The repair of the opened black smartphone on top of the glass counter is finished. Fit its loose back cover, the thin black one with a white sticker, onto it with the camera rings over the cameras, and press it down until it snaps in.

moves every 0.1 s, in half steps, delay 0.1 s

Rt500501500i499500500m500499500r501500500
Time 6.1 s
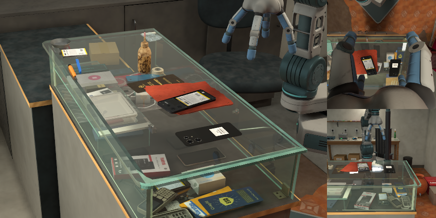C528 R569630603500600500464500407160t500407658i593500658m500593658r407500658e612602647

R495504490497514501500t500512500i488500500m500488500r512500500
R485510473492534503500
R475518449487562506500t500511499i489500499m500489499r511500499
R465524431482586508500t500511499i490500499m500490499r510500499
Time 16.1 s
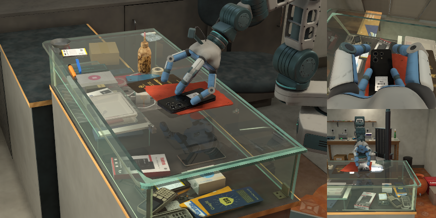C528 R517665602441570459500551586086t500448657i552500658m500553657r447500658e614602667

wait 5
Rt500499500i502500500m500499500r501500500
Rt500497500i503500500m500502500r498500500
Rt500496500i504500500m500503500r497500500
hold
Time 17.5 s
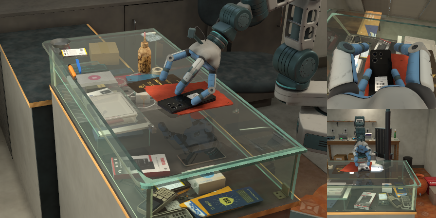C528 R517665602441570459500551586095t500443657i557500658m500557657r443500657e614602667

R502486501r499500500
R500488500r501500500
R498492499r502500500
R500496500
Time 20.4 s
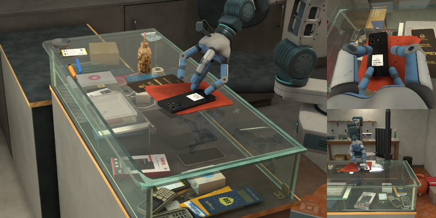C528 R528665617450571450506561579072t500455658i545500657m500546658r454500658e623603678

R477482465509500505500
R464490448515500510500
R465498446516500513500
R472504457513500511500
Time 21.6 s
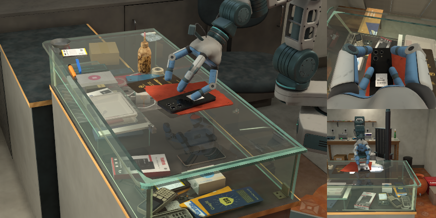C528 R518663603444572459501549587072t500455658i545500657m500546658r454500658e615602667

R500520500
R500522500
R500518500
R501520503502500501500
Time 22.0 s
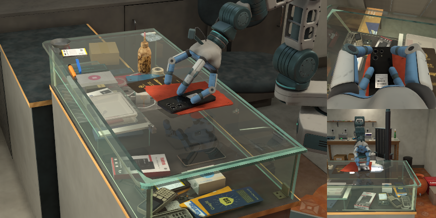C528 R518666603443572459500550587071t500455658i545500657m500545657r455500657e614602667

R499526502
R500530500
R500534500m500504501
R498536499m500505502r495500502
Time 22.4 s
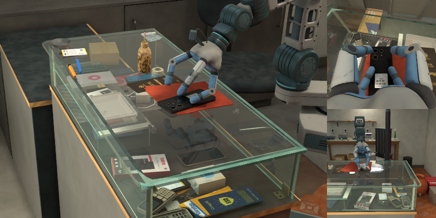C528 R518667603443571459500549587067t500455658i545500657m500541656r459500656e614602667

R498538499m500507502r493500502
hold
Rm500509503r491500503
R498526499m500510503r490500503
R498514499m500511503r489500503
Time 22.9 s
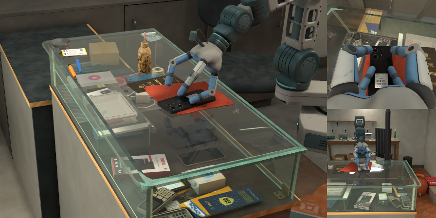C528 R518668603442571460500549587066t500455658i545500657m500540655r461500655e614602666

R498498499m500513503r487500503
R498484499m500514504r486500504
R500478500m500514503r486500503
R500482500r491500502
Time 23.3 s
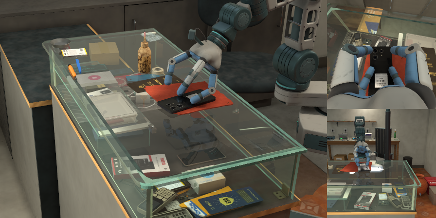C528 R518665603444572460501549587076t500455658i545500657m500550659r451500659e615602667

R500488500m500497499r503500499
Rm500492498r507500498
Rr508500498
hold
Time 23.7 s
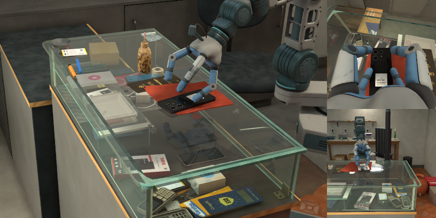C528 R518663603443572460500549587075t500455658i545500657m500549658r451500658e615602667

hold
R509484504t500494500i506500500m500505500r495500500
R522468509t500482499i518500500m500517500r483500500
R537452516t500472499i529500500m500528500r472500500e535502533
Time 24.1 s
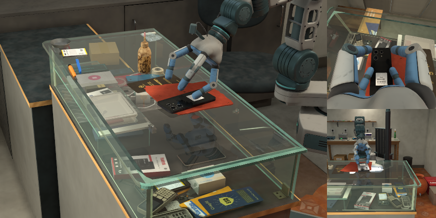C528 R520660604443572460500549587085t500448658i551500658m500552658r449500658e618602668

R549446523t500466500i536500500m500535500r465500500
R559442529t500469500i528500501m500528501r472500501
R568444530i521500499m500522499r478500499
R571446532i511500499
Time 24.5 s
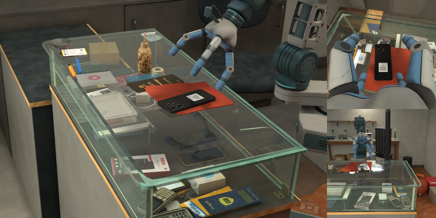C528 R530650609443572460500549587156t500410658i585500659m500585659r415500659e625603675

R571450532
R562460528
R550472521
R533484515
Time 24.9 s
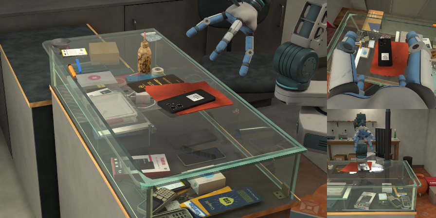C528 R544640615443571460500549587160t500406658i593500658m500594657r406500657e636608684

R520490510
R509494504
hold
R500500500
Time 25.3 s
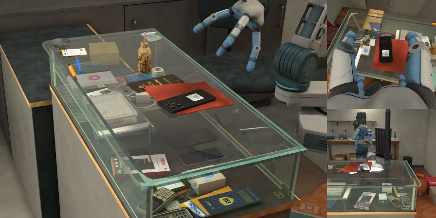C528 R548638616443572460500549587160t500406658i593500658m500594657r406500657e639611686

hold
hold
hold
hold
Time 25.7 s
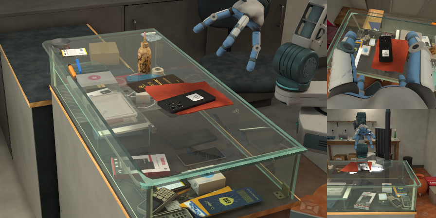C528 R548638617443572460500549587160t500406658i593500658m500594657r406500657e639611686

hold
hold
hold
hold
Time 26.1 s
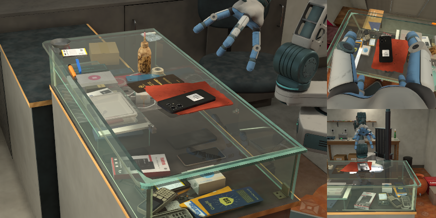C528 R548638617443572460500549587160t500406658i593500658m500594657r406500657e639611686

done
